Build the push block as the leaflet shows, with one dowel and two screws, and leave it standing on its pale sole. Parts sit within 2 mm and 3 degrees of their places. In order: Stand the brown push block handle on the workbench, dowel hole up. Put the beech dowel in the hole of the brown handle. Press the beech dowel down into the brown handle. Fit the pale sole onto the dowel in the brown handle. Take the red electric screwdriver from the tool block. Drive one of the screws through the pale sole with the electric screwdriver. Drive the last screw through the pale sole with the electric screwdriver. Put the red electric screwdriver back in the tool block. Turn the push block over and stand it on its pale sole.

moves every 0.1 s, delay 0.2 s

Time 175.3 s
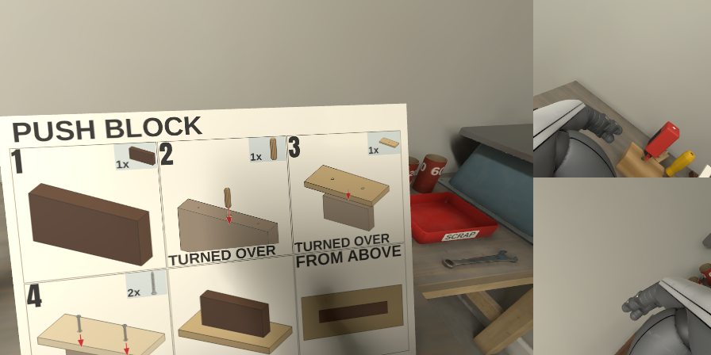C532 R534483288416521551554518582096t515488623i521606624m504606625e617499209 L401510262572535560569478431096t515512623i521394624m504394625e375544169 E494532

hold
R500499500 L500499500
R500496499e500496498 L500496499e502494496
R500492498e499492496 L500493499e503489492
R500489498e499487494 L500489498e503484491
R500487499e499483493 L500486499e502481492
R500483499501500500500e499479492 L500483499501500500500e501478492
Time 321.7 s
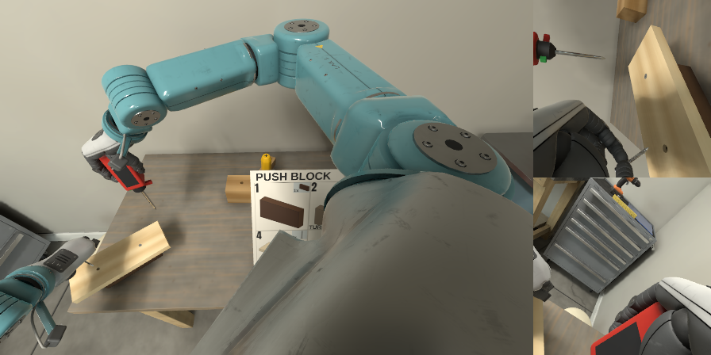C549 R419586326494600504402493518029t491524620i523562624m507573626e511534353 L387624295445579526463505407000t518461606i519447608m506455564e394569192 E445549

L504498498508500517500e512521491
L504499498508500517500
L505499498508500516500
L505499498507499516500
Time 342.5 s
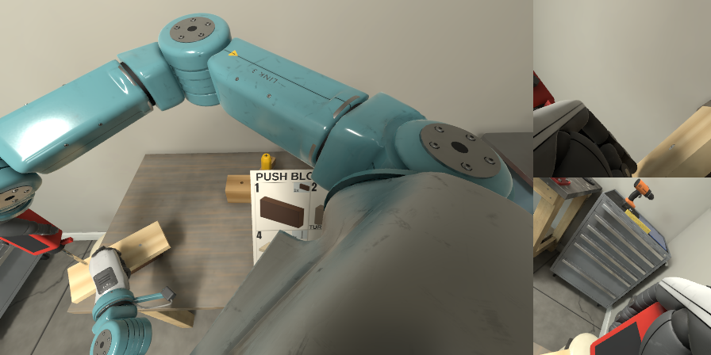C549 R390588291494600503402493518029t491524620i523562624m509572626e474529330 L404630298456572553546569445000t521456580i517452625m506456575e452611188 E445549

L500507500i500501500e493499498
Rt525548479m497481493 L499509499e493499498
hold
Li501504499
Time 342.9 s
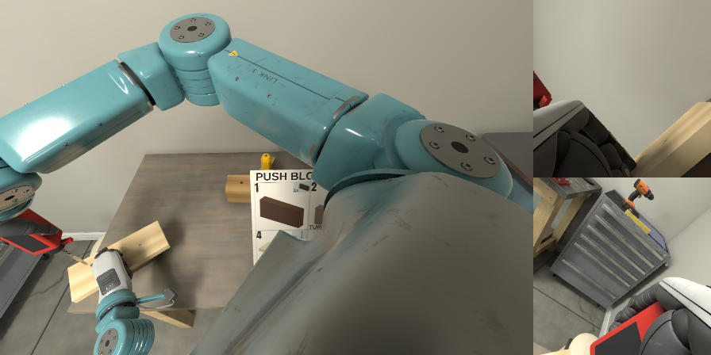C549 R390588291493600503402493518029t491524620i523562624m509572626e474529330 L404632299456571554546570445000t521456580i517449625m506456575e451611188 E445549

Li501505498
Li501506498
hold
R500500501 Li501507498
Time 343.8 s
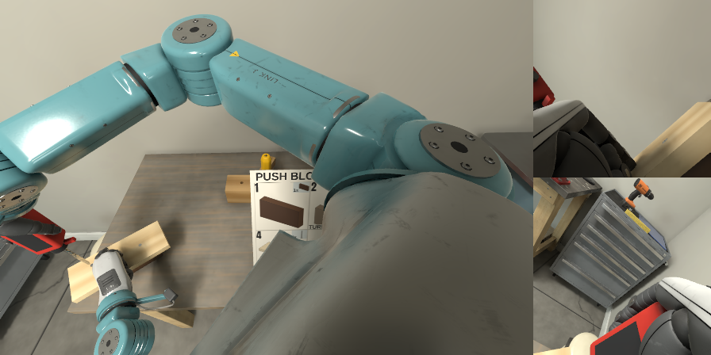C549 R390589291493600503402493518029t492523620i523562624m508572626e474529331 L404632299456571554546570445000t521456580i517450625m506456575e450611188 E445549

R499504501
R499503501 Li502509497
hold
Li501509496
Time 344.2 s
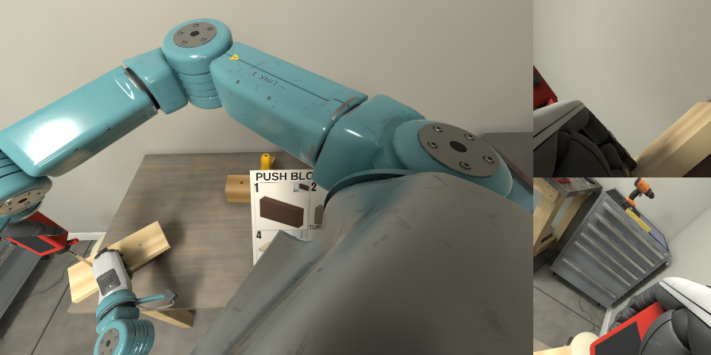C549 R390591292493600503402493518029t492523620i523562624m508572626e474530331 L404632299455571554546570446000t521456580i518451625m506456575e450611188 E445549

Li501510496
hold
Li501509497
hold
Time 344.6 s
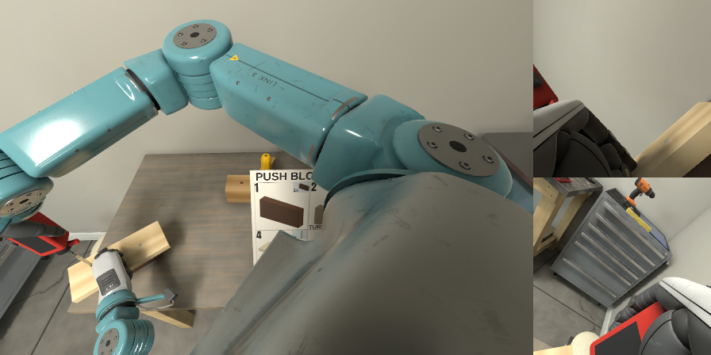C549 R390591292494600503402493518029t492523620i523562624m508572626e474531331 L404632299455571554546570446000t521456580i517451625m506456575e450611188 E445549

Li501511496
R499500501
R499501501
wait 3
R500500500
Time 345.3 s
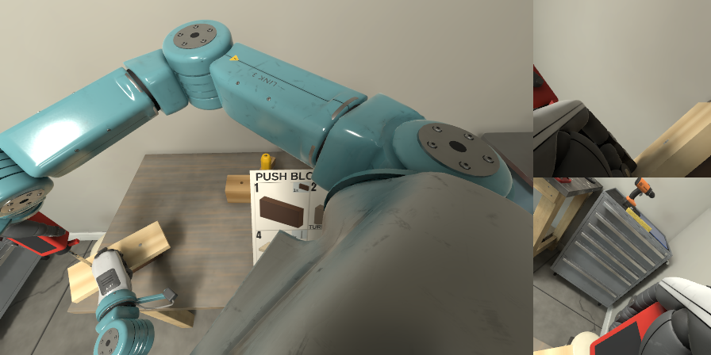C549 R390591292494600503402493518029t492523620i523562624m508572626e474531331 L404632299455571554546570446000t521456580i517452625m506456575e450611188 E445549

hold
Li501509497
hold
hold
R499502501 Li502510496
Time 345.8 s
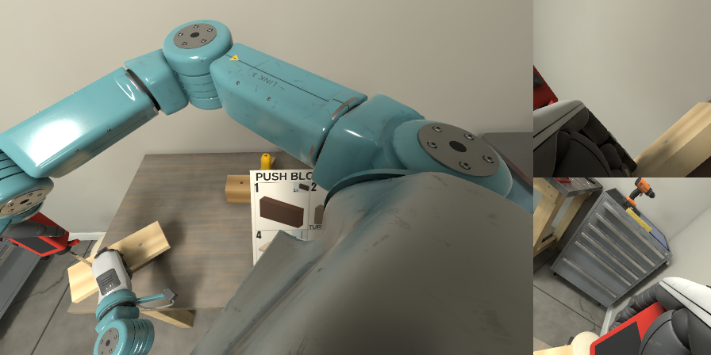C549 R390591291494600503402493518029t492523620i523562624m508572626e474531331 L404632299455571554546570446000t521456580i517452625m506456575e450611188 E445549

R499505501
R499508501
R499510501
R500513501
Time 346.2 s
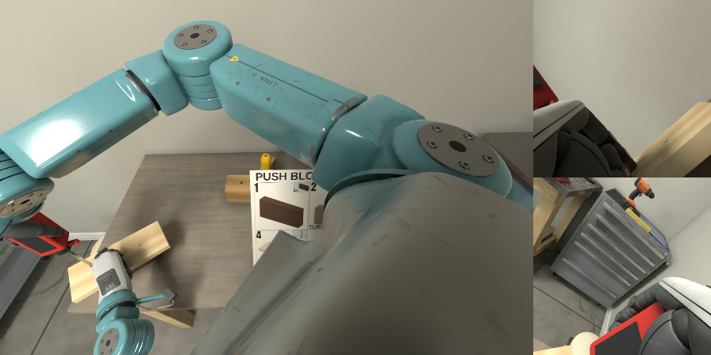C549 R390591292493600503402493518029t492523620i523562624m508572626e474531331 L403632299455571554546570446000t521456580i517451625m506456575e450611188 E445549

R500516501
R500517501t528548481m496480493 Li501511495
R500519501
R500519502 Li502512495
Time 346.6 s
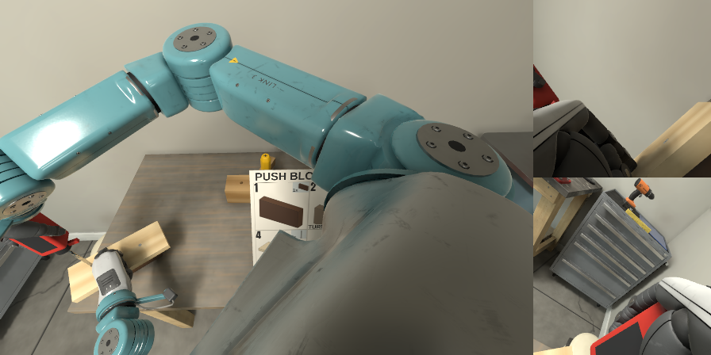C549 R389592292493600503402492518028t490524619i523561624m508572625e473532331 L403632299455571554546570446000t521456580i517451625m506456575e449611188 E445549

R501520502
hold
R500520502
R500520503 Li502513495
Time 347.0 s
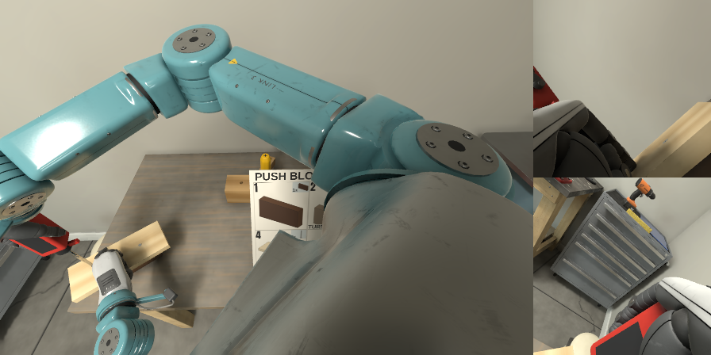C549 R389592292493600503402493517028t490523619i523561624m507572625e473532331 L403632299455571554546570446000t521456580i517451625m506456575e449611189 E445549

R500520503
R501520503
R501520502
R500520503
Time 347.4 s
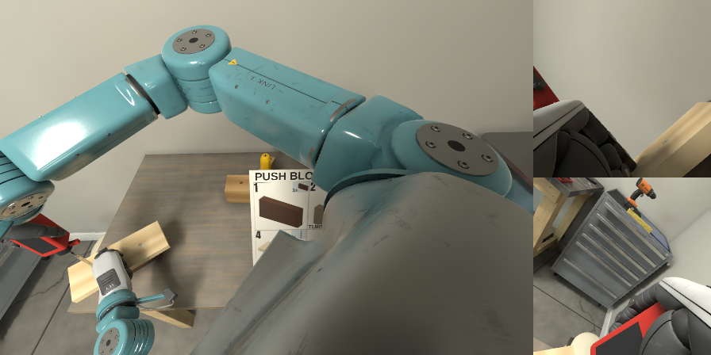C549 R389593292493600503402493517028t490523619i523561624m507572625e473532331 L403632299455571554546570446000t521456580i517452625m506456575e449611189 E445549

R500520503
hold
R501520502
hold
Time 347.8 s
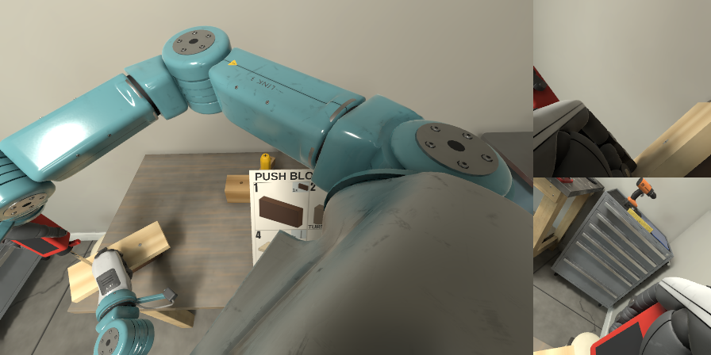C549 R389593292493600503402493517028t490523619i523561624m507572625e473532331 L403632299455571554546570446000t521456580i517452625m506456575e449611189 E445549

R500520503
R500520503
hold
R501521502
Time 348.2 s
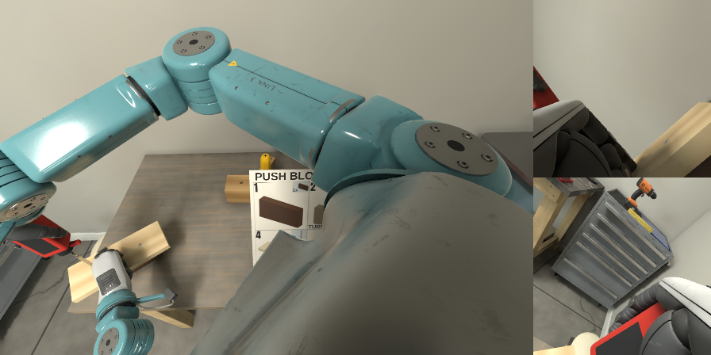C549 R389593292493600503402493517028t490523619i523561624m507572625e473533331 L403632299455571554546570446000t521456580i517452625m506456575e449611189 E445549

hold
hold
R500520503
R500520503
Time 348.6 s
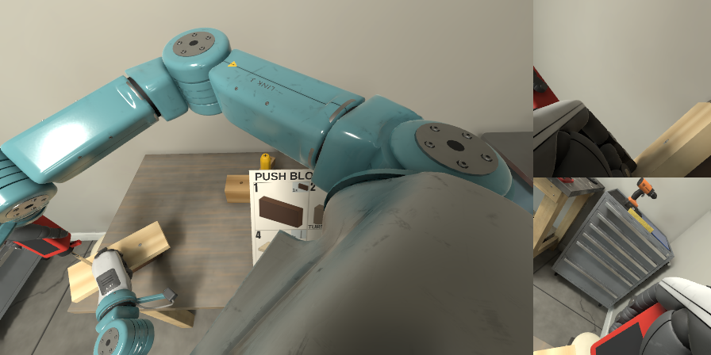C549 R389594292493600503402493517028t490523619i523561623m507572625e473533331 L403632299455571554546570446000t521456580i517452625m506456575e449611189 E445549

hold
R501520503
R501520503
R500520503
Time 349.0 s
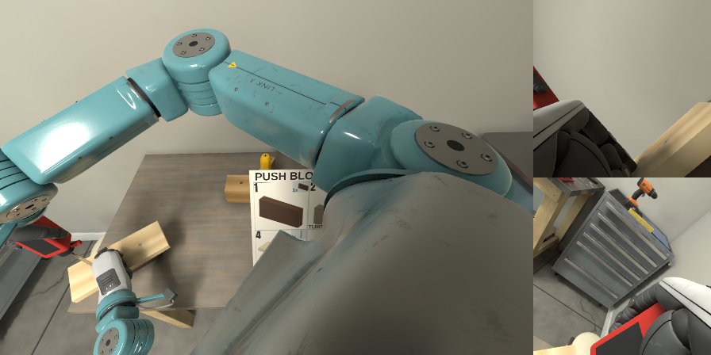C549 R389594292493600503402493517028t490523619i523561623m507572625e473533331 L403632299455571554546570446000t521456580i517452625m506456575e449611189 E445549

R500520503
R501520503
R501521503
hold
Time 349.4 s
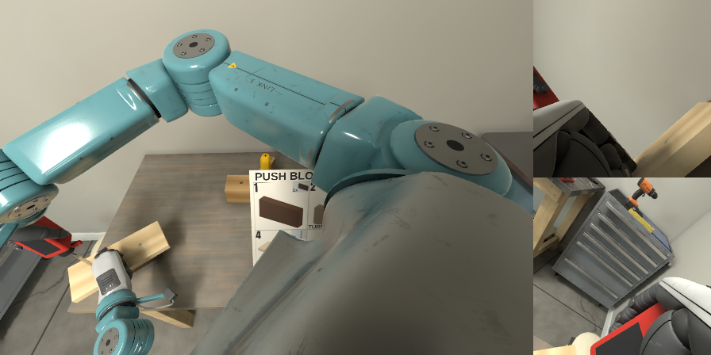C549 R389595292493600503402493517028t490523619i523561623m507572625e473533331 L403632299455571554546570446000t521456580i517452625m506456575e449611189 E445549

hold
hold
R500521503
hold
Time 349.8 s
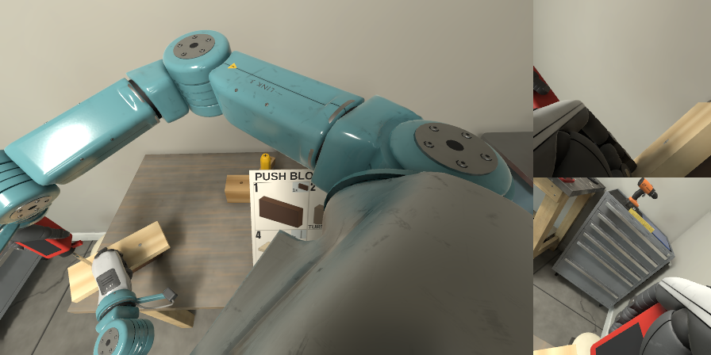C549 R389595292493600503402493517028t489523619i523561623m507572625e473534331 L403632299455571554546570446000t521456580i517452625m506456575e449611189 E445549

hold
hold
R501521503
Li502511495
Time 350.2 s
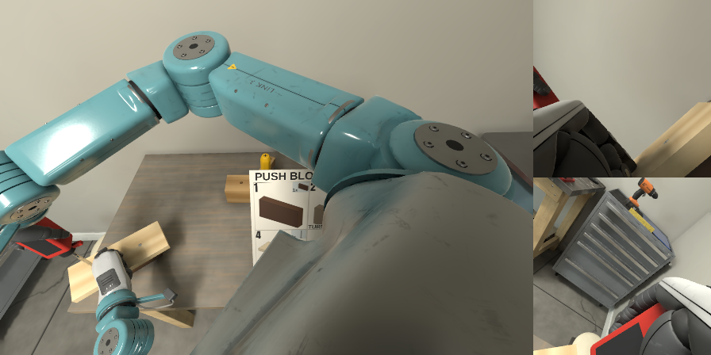C549 R389595292493600503402493517028t489523619i523560623m507572625e473534331 L403632299455571554546570446000t521456580i517452625m506456575e449611189 E445549

Li502511495
R501521503
Li502510495
Li502512494
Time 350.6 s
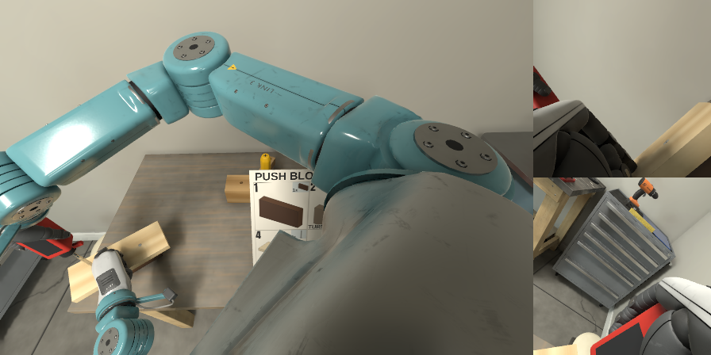C549 R389596292493600503402493516028t489523619i523560623m507572625e473534331 L403632299455571554546570446000t521456580i517452625m506456575e449611189 E445549

R501521503 Li502510496
Li501508497
R501521503
Li502511496
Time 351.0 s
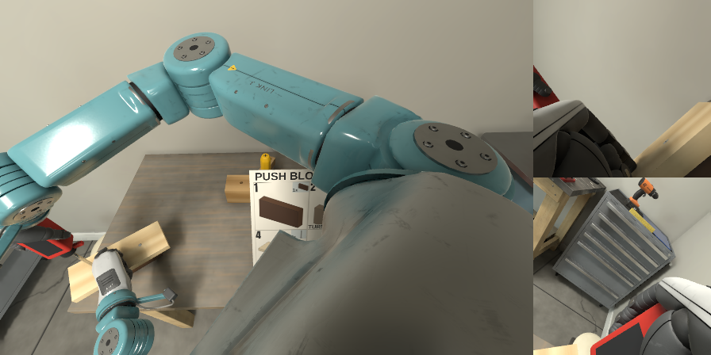C549 R389596292493600503402493516028t489523619i523560623m507572625e473534331 L403632299455571554546570446000t521456580i517451625m506456575e449611189 E445549

hold
R501521503 Li502513495
Li502513494
R501521503
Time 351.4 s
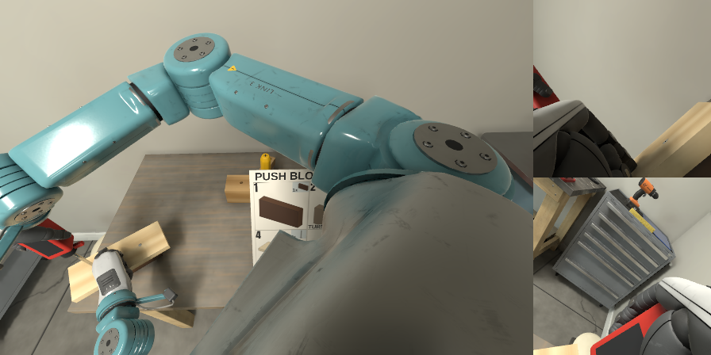C549 R389596292493600503402493516028t489523619i523560623m507572625e473534331 L403632299455571554546570446000t521456580i518452625m506456575e449611188 E445549

hold
R501521503 L499509500
Li502511495
hold
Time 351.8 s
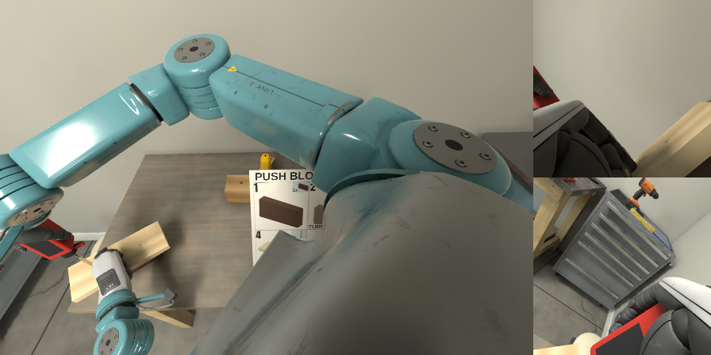C549 R389597292493600503402493516028t489523619i523560623m507572625e473535331 L403632299455571554546570446000t521456580i517452624m506456575e449611189 E445549

R500521503 Li502511496
Li502510496
R501521503 Li502511495
Li502512495
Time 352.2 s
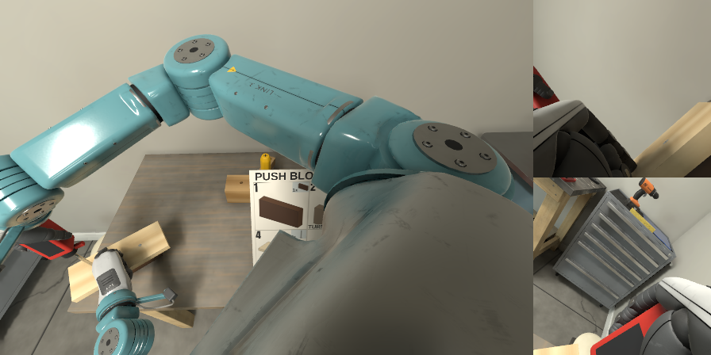C549 R389597292493600503402493516028t488523619i523560623m507572625e473535331 L403632299455571554546570446000t521456580i517452625m506456575e449611189 E445549

hold
R501521503 Li502513495
Li500512495
hold
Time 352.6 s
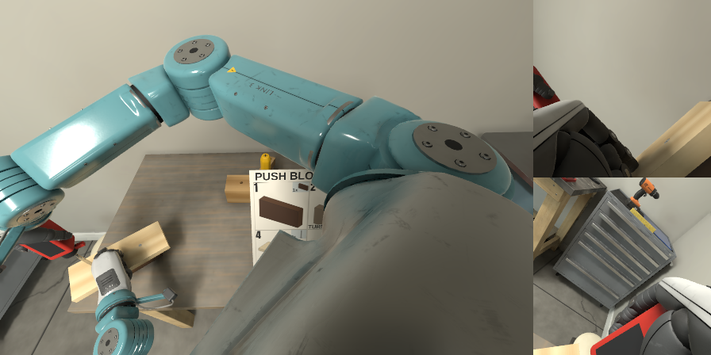C549 R389597292493600503402493516027t488523619i522560623m507572625e473535331 L403632299455571554546570446000t521456580i520452625m506456575e449611189 E445549

R501521504 Li501510496
hold
hold
hold
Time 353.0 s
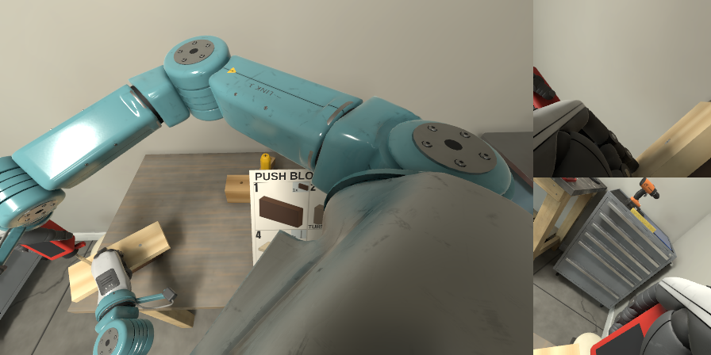C549 R389597292493600503402493516027t488523619i522560623m507572625e473535331 L403632299455571554546570446000t521456580i519453624m506456575e449611189 E445549

R501520503
hold
R501518503
R501510503 Li501509496
R501501503
R500492503 Li501508497
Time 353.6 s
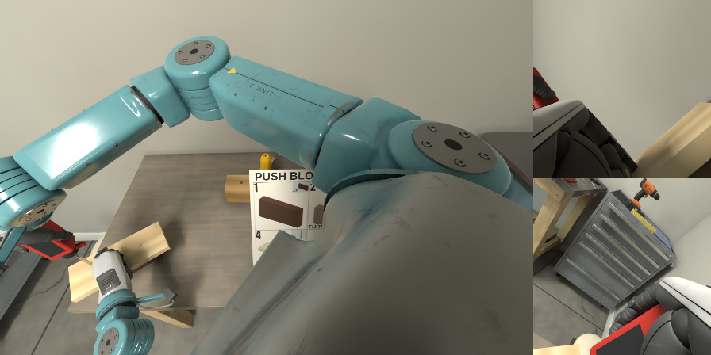C549 R389597292493600503401493515027t487524618i522559623m507572625e473535331 L403632299455571554546570446000t521456580i517453624m506456575e449611189 E445549

R499487502 Li501508497
R499488500t524549479
hold
Rt520550479i497472486m499480492 Li501507497
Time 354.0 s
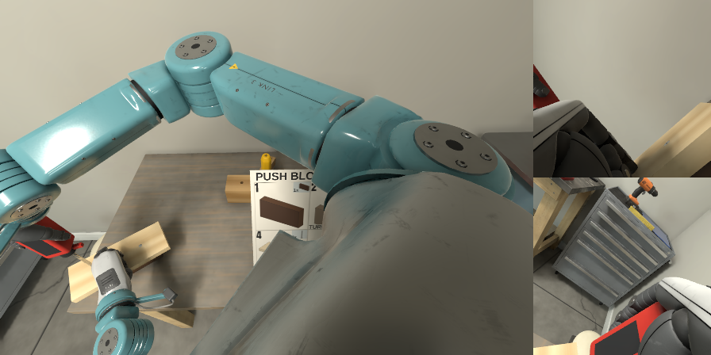C549 R390594292494600503402494518031t495522621i523563624m506573626e474534331 L404632299455571554546570446000t521456580i517454624m506456575e450611188 E445549

hold
Rt519549479 Li501507497
R498497507500501498500 Li501507497
R495493518499501494500
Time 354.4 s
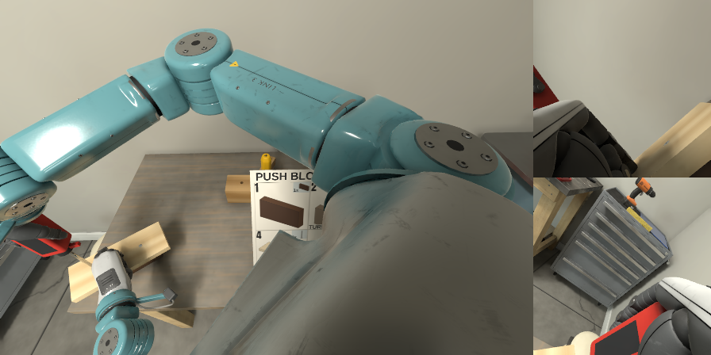C549 R390593292493600503402493518031t494522621i522564624m505573626e474533331 L404632299455571554546570446000t521456580i517454624m506456575e450611188 E445549

R492488532498502489500
R491484544498503485500t520548481 Li501507496
R492480549498504482500
R496477548498506480500
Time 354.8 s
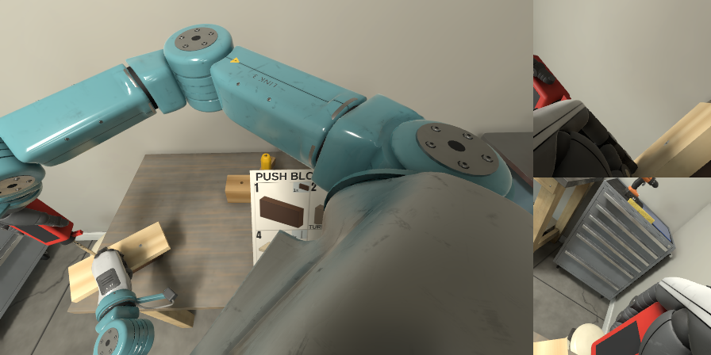C549 R389590299502600502402502520030t492523620i522563624m505573626e474531331 L404632299455571554546570446000t521456580i517454624m506456575e450611188 E445549

R508479536499511481500 L499503499i501506497
R524482520502517484500e497482493 L500492499
R534490515504522488500t520547482i498473487m500480493e510484508 L499481500497500497500i500504498
R540500522505525493500e519489521 L498474501493501493500i499499500
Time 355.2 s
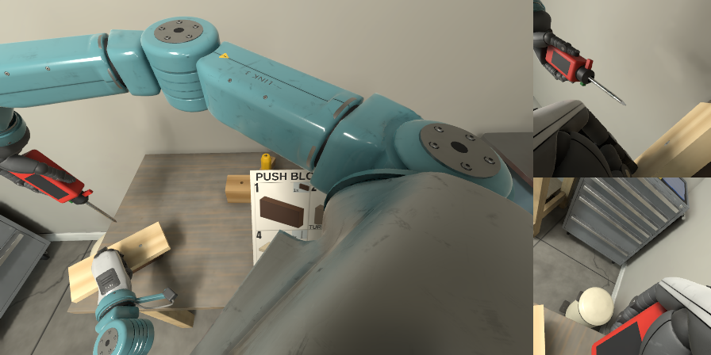C549 R390582317529596496409529529030t491523620i522563624m505573626e470528325 L404631299456571554546570445000t521456580i518455624m506456575e450611188 E445549

R541511531506527497500e526495528 L498479502488502487500i498494503
R541515537507527499500e528496528 L498489503484504483500i499493503
R541517538506526500500e530499527 L498497502483504481500
R541516537506525500500e530500524 L497499502482504480500
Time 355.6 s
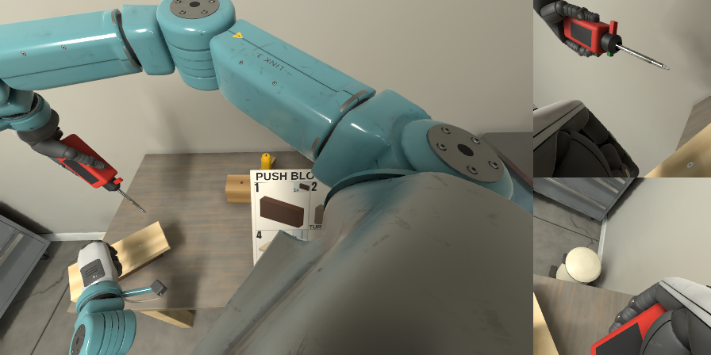C549 R406581325537592490428536560028t489524619i523561624m507572626e477522332 L403623299464580547552559439000t521456580i518457622m506456575e440609189 E445549

R541515536506525501500 L497499503482504480500
R543512535507526502500 L497498503483504480500e469474524
R546511533508526502500 L498499502486503483500
R547507529509525503500t521546483i497476488m498481493 L497499501489502487500
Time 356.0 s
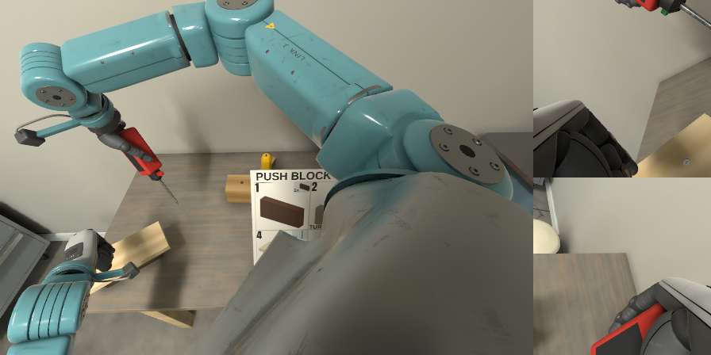C549 R423588341531594485455528585028t489524619i523561624m507572626e490523342 L403623299490596525560526424000t521456580i518454624m506456575e427602198 E445549

R550504526509525504500 L499500501493501491500
R552500524510524505500e540498513
R553498522511524506500e541499511 L501500500499500499500
R553496519512523506500e543500509
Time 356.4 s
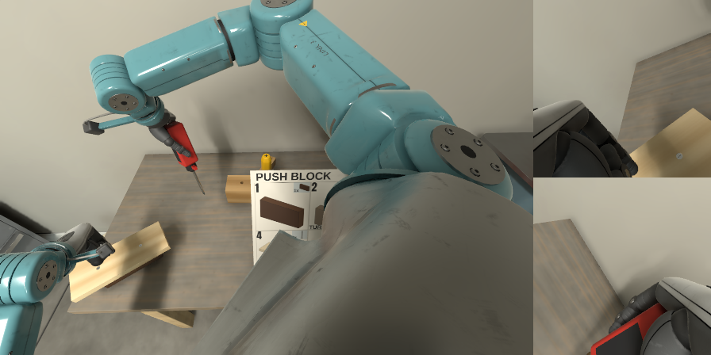C549 R442592353521597487489516598028t489524619i523561624m507572626e505524350 L403623299510599509560501420000t521456580i518454624m506456575e419595205 E445549

R552498517512522506500e539503506 L500500500
R549502516511521505500
R536510512508516503500
R517518506504508501500
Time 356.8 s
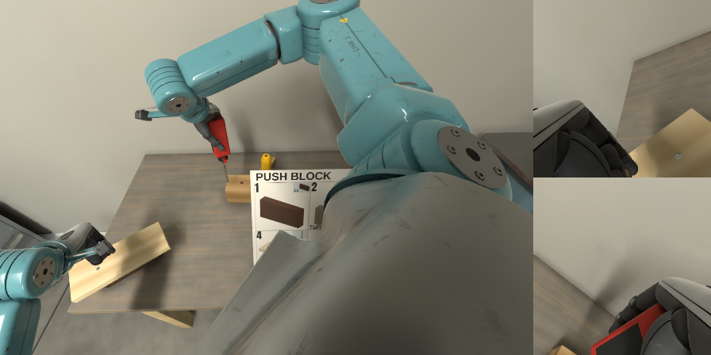C549 R464591362509600498521500598028t489524619i522561624m507572626e523524354 L403622299511599508560500420000t521456580i518454624m506456575e419594205 E445549

R504517501
R499509500
hold
hold
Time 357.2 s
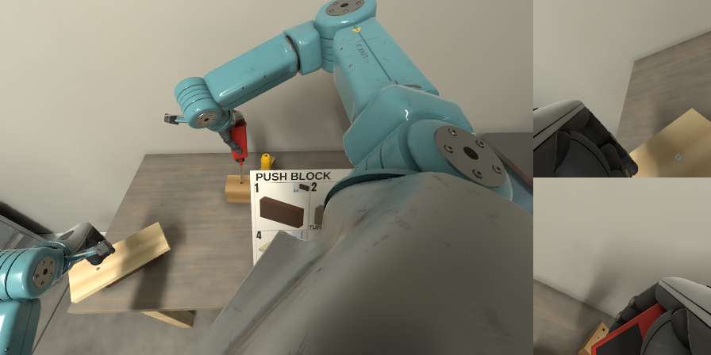C549 R474597366506600505536493593028t488524619i522561624m507572626e530528355 L403622299511599508560500420000t521456580i518454624m506456575e419594205 E445549

R500499499
Rt520546483
R500500499500502500500
R501501500501504500500
R501501500501505500500
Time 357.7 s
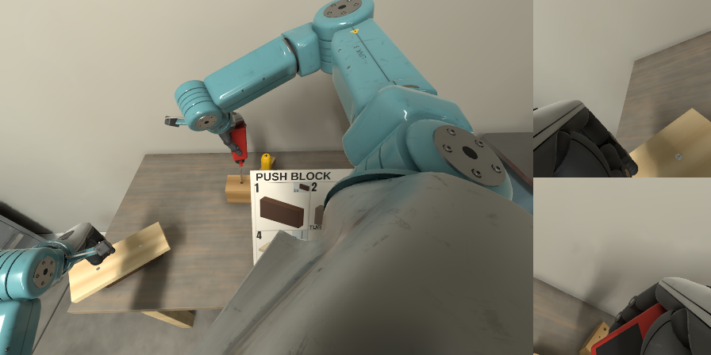C549 R474598366506600505535493593028t488524619i522561624m507572626e529528355 L403623299511599508560500420000t521456580i518454624m506456575e419594205 E445549

R500501500501505500500
R500502500502505500500
R500503499502504500500
R500505499
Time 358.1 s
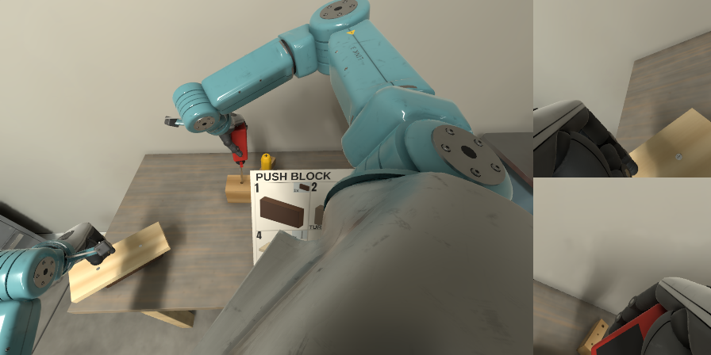C549 R474598366506600506541492591027t487524618i522560624m507572626e527529355 L403623299511599508560500420000t521456580i518454624m506456575e419594205 E445549

R500506500500501500500
R500506500
R500506500
hold
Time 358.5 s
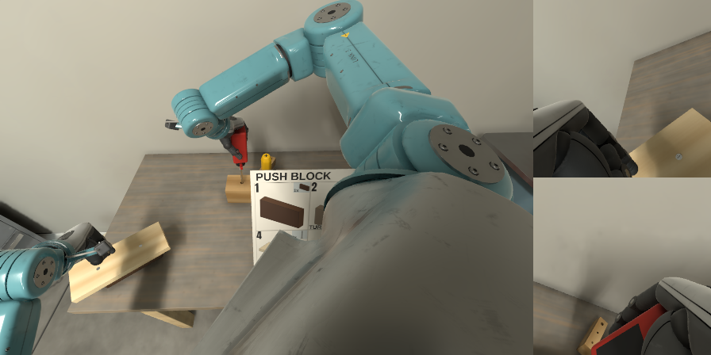C549 R474601366506600507545491589027t487524618i522560624m507572626e526530355 L403623299511599508560500420000t521456580i518454624m506456575e419594205 E445549

hold
hold
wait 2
R501499499
hold
